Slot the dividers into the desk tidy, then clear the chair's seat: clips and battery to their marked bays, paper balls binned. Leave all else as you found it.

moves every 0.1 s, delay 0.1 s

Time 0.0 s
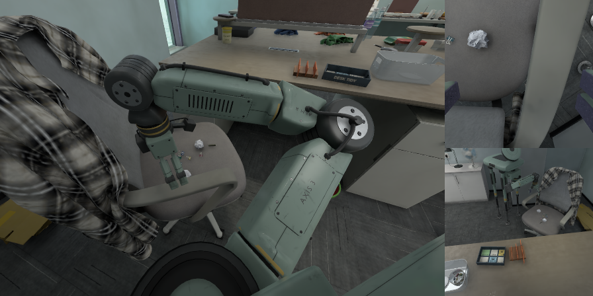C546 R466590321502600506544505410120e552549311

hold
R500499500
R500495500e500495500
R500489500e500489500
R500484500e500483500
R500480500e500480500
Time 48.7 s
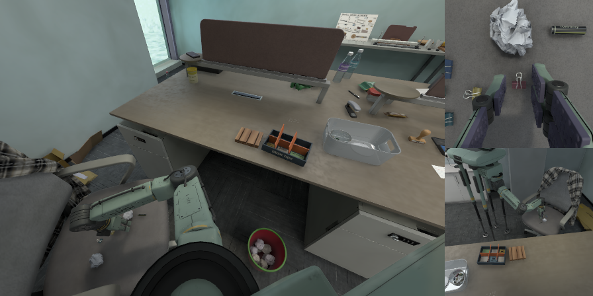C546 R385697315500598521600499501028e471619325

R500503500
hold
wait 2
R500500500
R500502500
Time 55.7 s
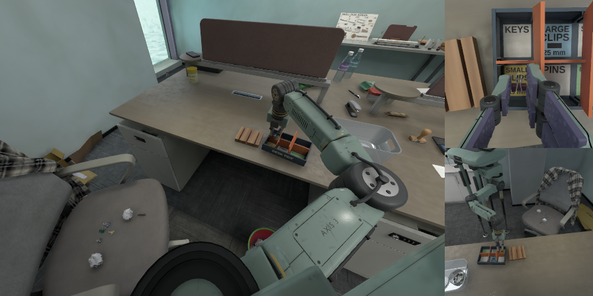C546 R563623395515596523583500445016e573574293

hold
hold
R499502499
R498505499
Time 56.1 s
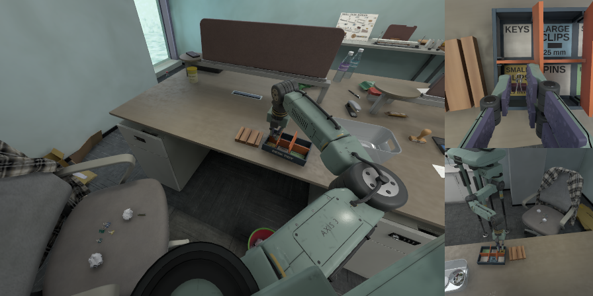C546 R563623395515596523583500445016e573574293

R497510499500499499500
R497515499
R498519499
R499520499
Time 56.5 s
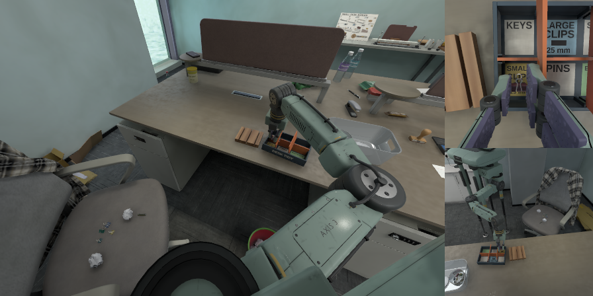C546 R562628394515596523584500445016e573577292

R500520499
R500519500
R500514500
R500509500e500500500
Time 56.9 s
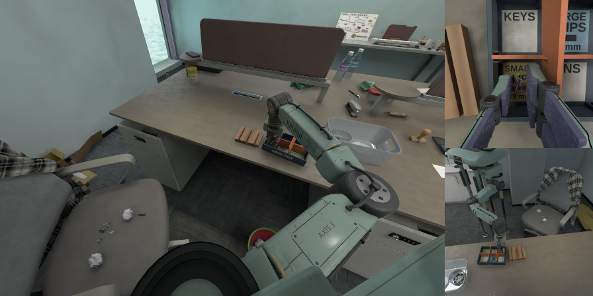C546 R561636394515596523584500446016e573582292

Re500499500
R501500500
hold
hold
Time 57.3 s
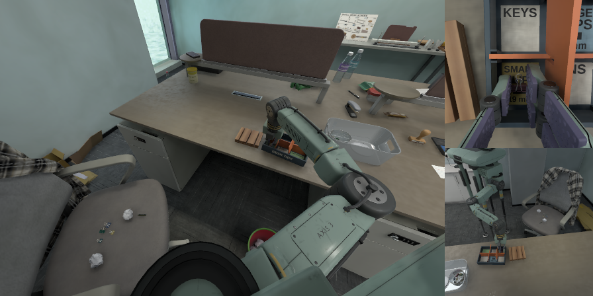C546 R562638394515596523584500445016e573582292

R500500500
R500500500500500500510
R500500500500500500505
hold
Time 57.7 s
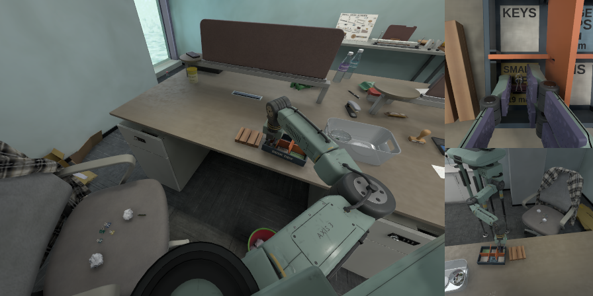C546 R562638394515596523584499445022e573582292

hold
hold
hold
R500492500
R500482500
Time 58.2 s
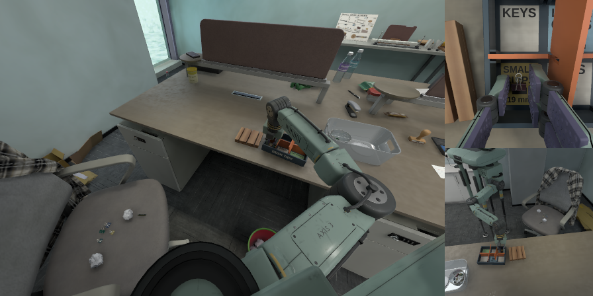C546 R562637394515596523584500445022e573582292

R499468500500499500500
R496461498
R486463494501497501500e501478498
R474473489501493501500
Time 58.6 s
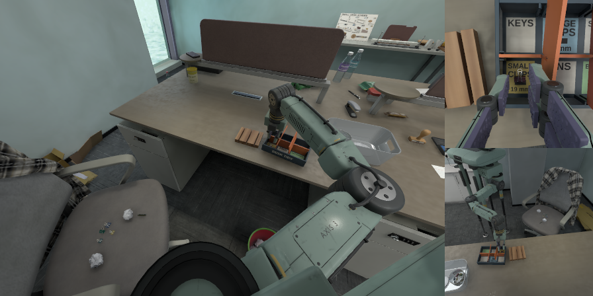C546 R559623393514596524585500447022e573575292

R461485484502490500500
R453494480503488500511
R449499478503487500500e505503491
R449500478503487500500e503501494
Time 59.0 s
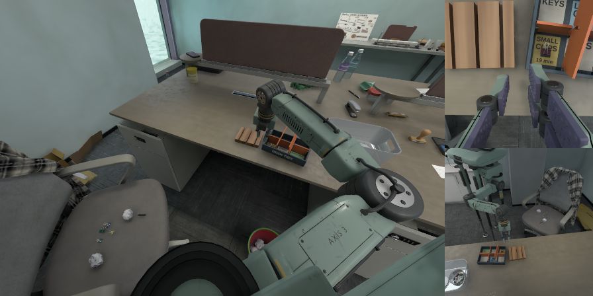C546 R541618385510595530592502462022e576574287

R447500478503487500500e501502498
R447500478503487500500e500502500
R447499478503486500500e498501504
R448500478503486500500e497500506
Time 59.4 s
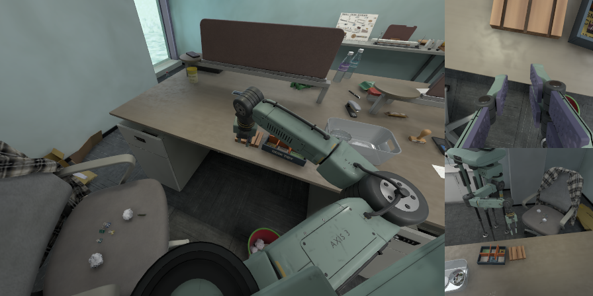C546 R518618376505593536598502481032e576574287

R448499478504487499500
R446500478504487499500
R448500479504487499500
R448502480504487499500
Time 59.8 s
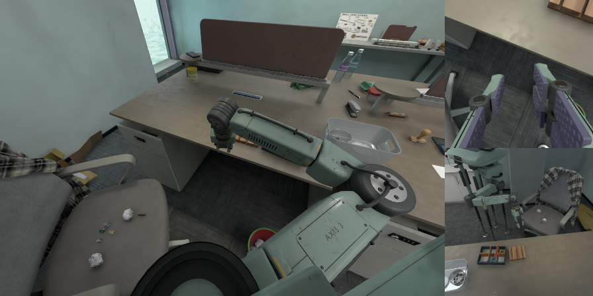C546 R496617366499591542600501500033e573573293

R450508482503487499500e484499524
R449514484502485499500e482500526
R450521486501484499500
R451526486500484499500
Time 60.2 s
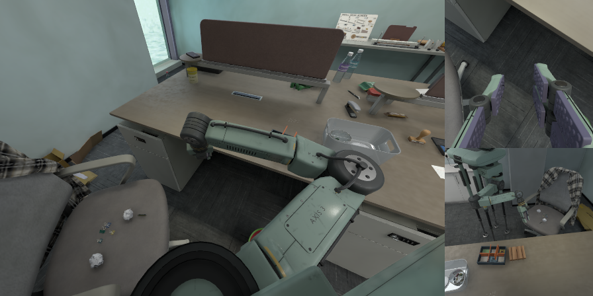C546 R475623360493589545598498520033e565574304

R452528485500484499500
R453528482500483498500
R455527480500483498500
R455527478501483499500
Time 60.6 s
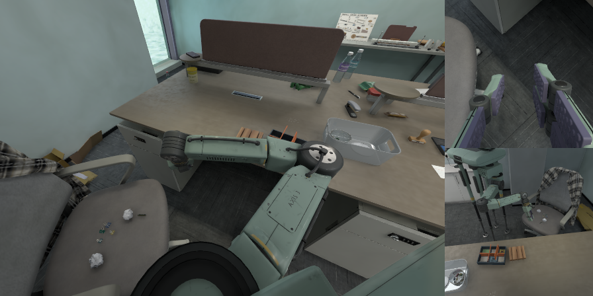C546 R455635352485589542590495543033e554580316

R456527476501484499500
R457527475500484499500
R458528474500484498500
R458527475499485497500
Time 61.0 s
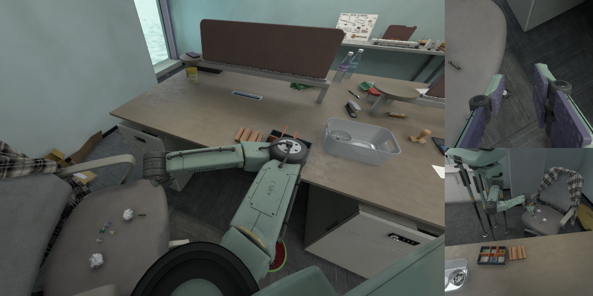C546 R437647342477590538577493563033e541585325

R456527476498485496500
R456526478497486496500
R456527479496486496500
R455527479495486495500
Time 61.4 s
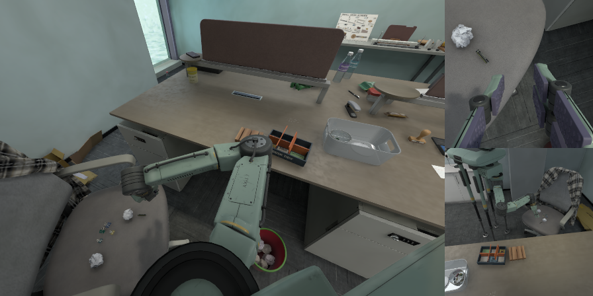C546 R418658332476592530562491578033e521591334

R454527479496486495500
R455526479496487496500
R454526479496486497500
R455526480496486497500
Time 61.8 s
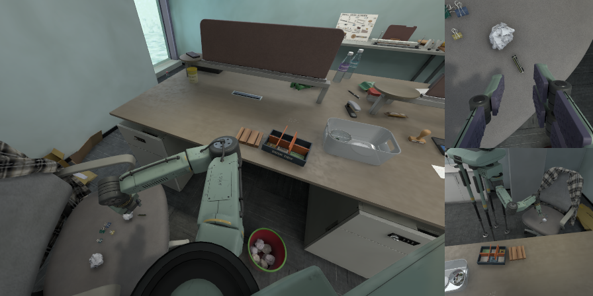C546 R399670324478596519544493589033e498596336

R456526480496486497500
R455526480495486498500
R457525481496487499500
R459523482496487499500
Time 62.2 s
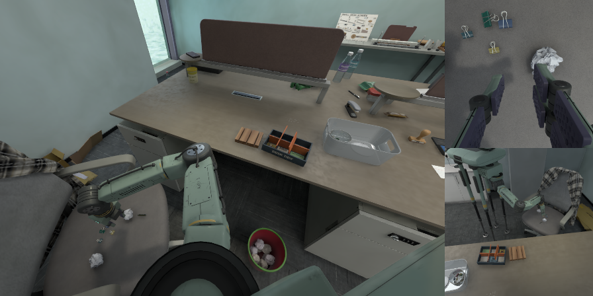C546 R380681315479597508525497597033e478602334

R469517486497490499500
R480511492498494500500e479504493
R490505497
hold
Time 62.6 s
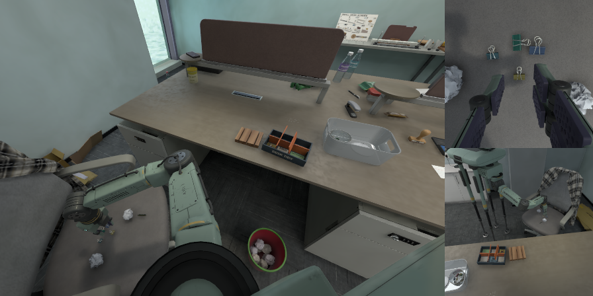C546 R370686311480598503515500599033e468604330

hold
hold
hold
R500504500500500500496
R500510500
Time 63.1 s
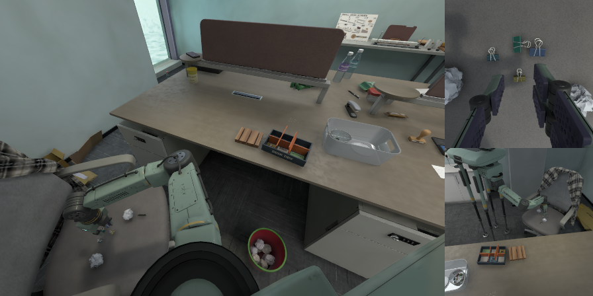C546 R371686311479598503515500599033e468605330

R500518500
R500522500
R501522501
R500519501
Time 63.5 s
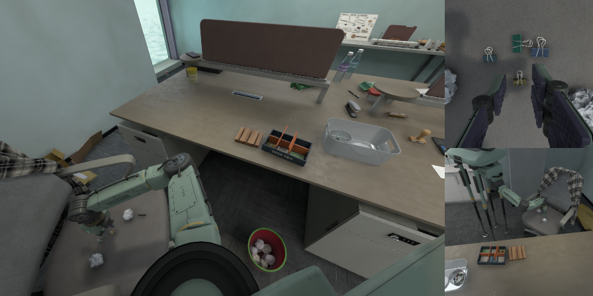C546 R371695311480598503515500599029e468609328

R500513500
R500508500
R500504500
hold
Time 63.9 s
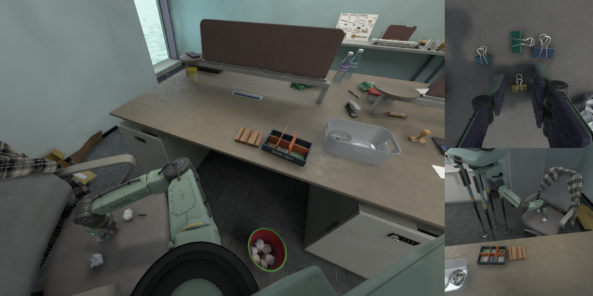C546 R371699311479598503515500599029e467611327

hold
hold
R500500500500499500471
hold
R500500500500500500500
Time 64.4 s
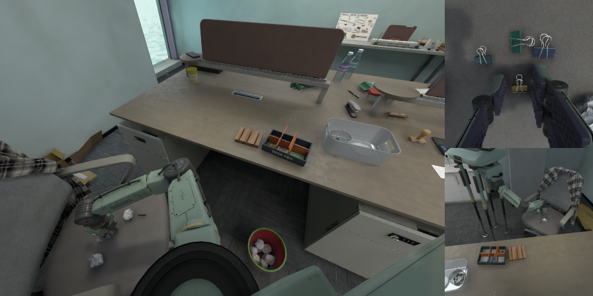C546 R371699311479598503514500599021e467611327

hold
hold
hold
hold
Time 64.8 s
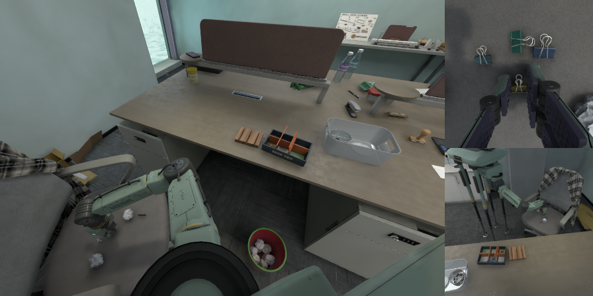C546 R370699311479598503515500599017e467611327

hold
hold
hold
R500494500
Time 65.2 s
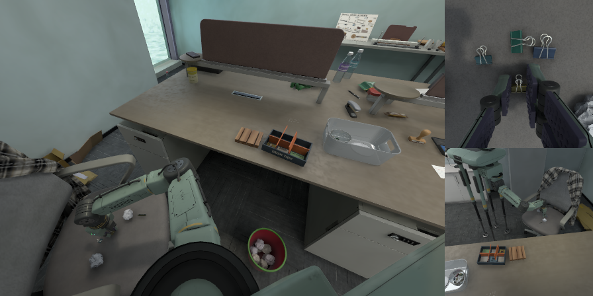C546 R371699311479598503515500599016e467611327

R501486501
R504475502500501500500
R509468504501503500500e511481510
R520466509502506501500e521479513
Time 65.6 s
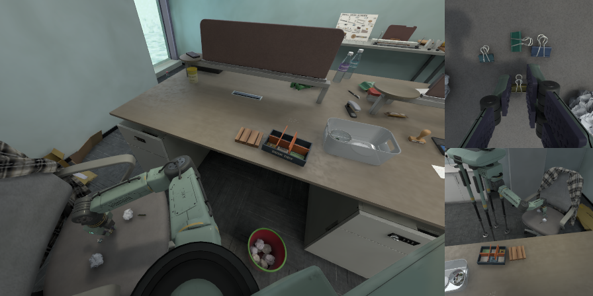C546 R372692312479598504516500599016e470607330

R532468515503510501500
R540472519503513502500
R546472521504514502500
R548473521504515502500
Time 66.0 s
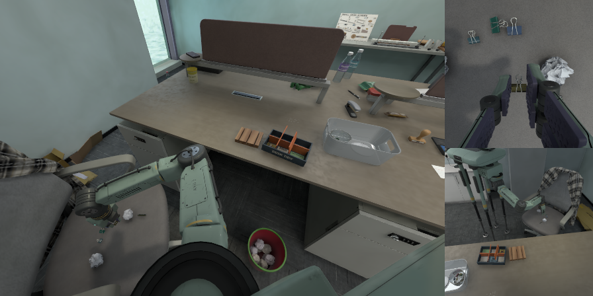C546 R386678318477597511531496595016e487599335

R547475521504515502500
R547474522504515503500
R547474521504514504500
R547473521504514504500
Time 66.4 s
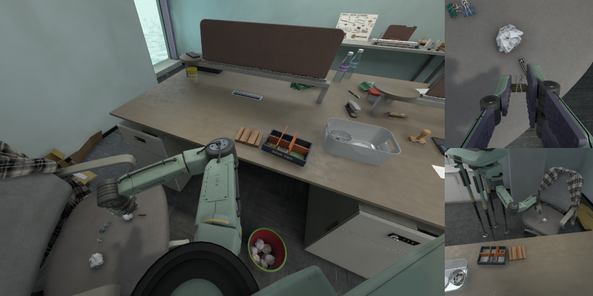C546 R405667326476595522550493586016e509594336

R547474522504514504500
R546474522504514505500
R546474522504515505500
R546473523503515504500
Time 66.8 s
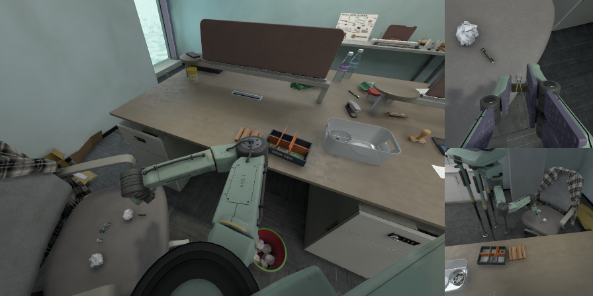C546 R425656336475591533567492574016e532589329

R545473526502516503500
R544473527500516502500
R543473527500516501500
R545472526499517501500
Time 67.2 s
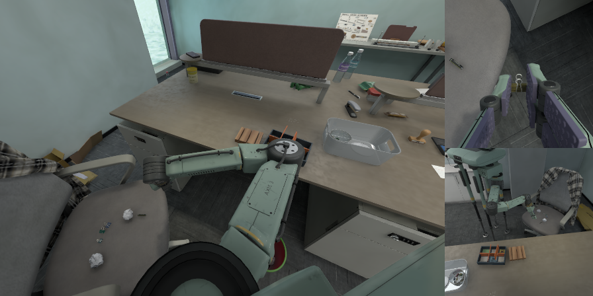C546 R444644346479589540583494556016e549583320

R546473523499517502500
R546473521500517502500
R547473519500517501500
R549473517500517501500
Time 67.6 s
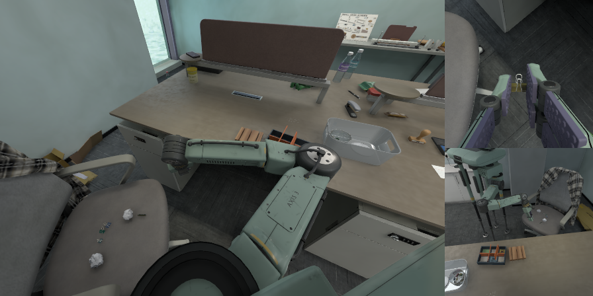C546 R466631356488589543595498531016e561578309

R550474515500517501500e525484470
R551478514500516501500
R551483516499515501500
R553491519498515501500
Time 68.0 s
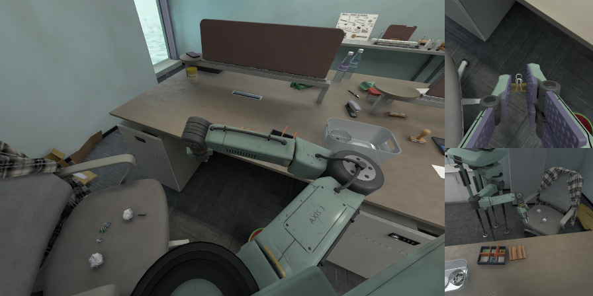C546 R488621363496589545600500508017e571573296

R554497521498515500500
R553500522498514500500e511501481
R553501523498513500500e508498484
R554502523499513500500e507500486
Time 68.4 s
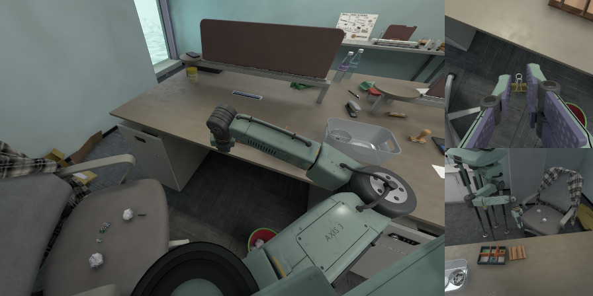C546 R507621371504591542599501490017e576574288

R553502523499514500500e505501490
R554500523499514500500e504499492
R553502522499513500500e501500497
R553500523500513499500e501500498
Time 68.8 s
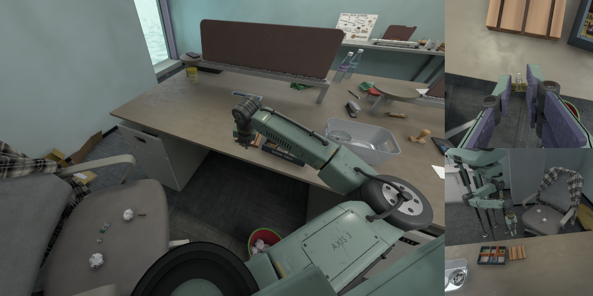C546 R530622380511592538596501471017e577574284

R553500523501514499500e499499502
R551501522501514499500
R547501520500512499500
R535500515500509499500
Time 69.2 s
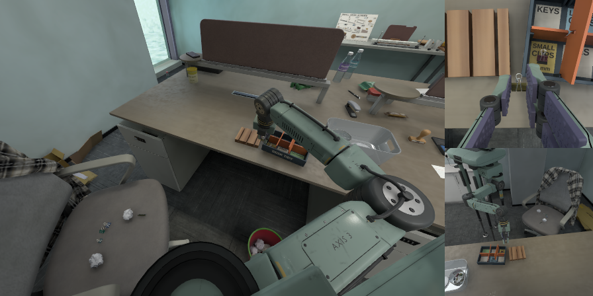C546 R555622391519592535587500451016e576574286

R523500510501506499500
R511500505
hold
hold
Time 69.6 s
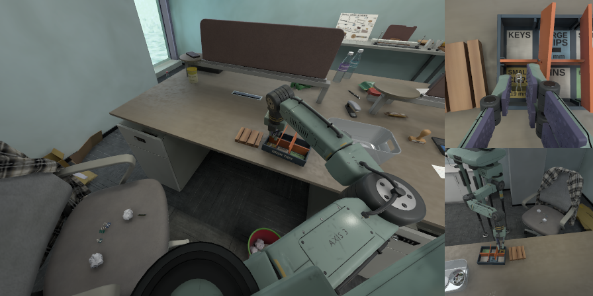C546 R561622393522591534584500446016e576575287

hold
hold
R500504501
R500508501
R500514500
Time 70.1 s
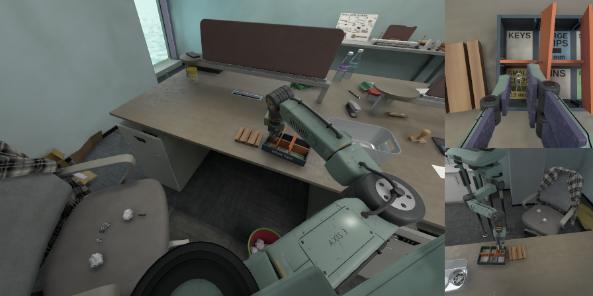C546 R561623394522591534584500446016e576575287

R500518500e500506501
R500520500e500506501
R500520500
R499516500
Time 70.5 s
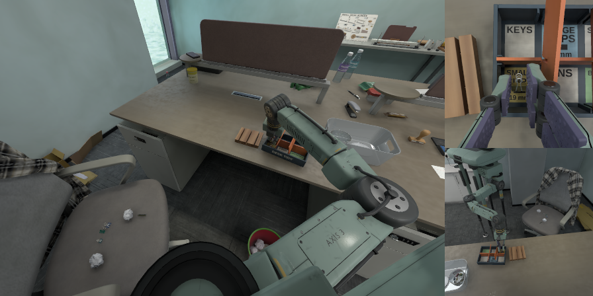C546 R561632394522592534584500446016e576579287

R500509500
R500504499
hold
hold
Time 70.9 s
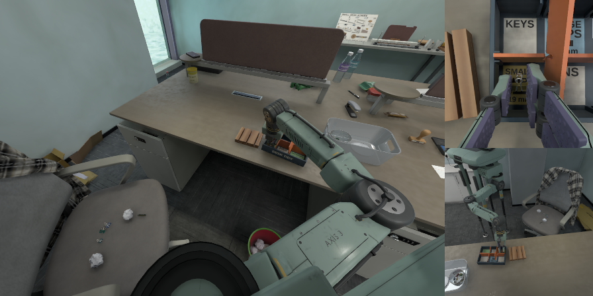C546 R561634394522591534584500446016e576580287

hold
R500500500500500500510
R500500500500500500505
hold
hold
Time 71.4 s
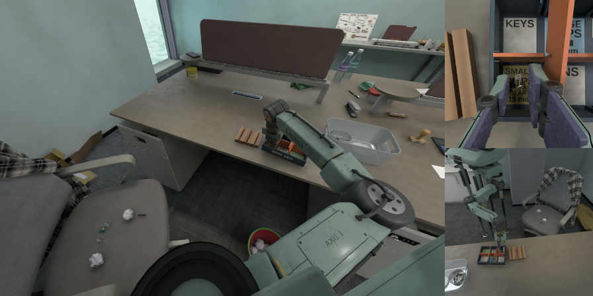C546 R561634394522591534584500446022e576580287

hold
hold
R500492500
R499482500
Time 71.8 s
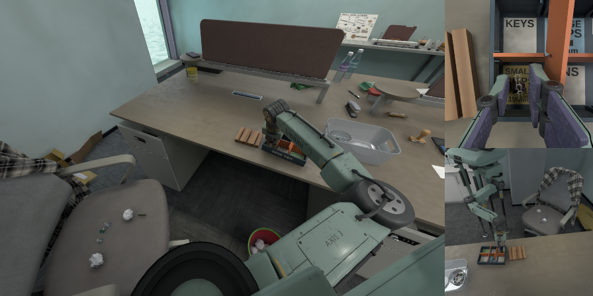C546 R561634393522591534584500446022e576580287

R496469499
R490463496500498500500
R477470490499494500500e501482496
R465483484499491500503e502487494
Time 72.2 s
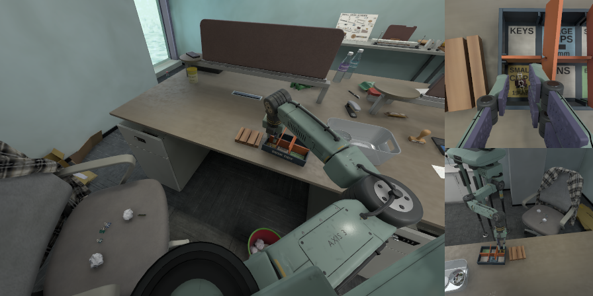C546 R558621392521591535585500448022e576574286

R453492479500489500500
R449497477500487501510
R446500477500486501500
R447500477500487501500e499500502
